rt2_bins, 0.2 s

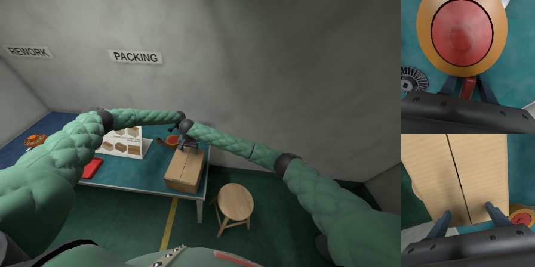R 687 124 141, 0 0 -100, 16 99 0, 80. L 903 220 21, 0 0 -100, 89 46 0, 45. Base. Head 5 46. Camera 148 9 876, 69 6 -72, 8 -100 0

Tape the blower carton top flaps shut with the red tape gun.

0 128 128 128 128 128 128 70 128 128 127 128 128 128 151 128 128 128 128 128
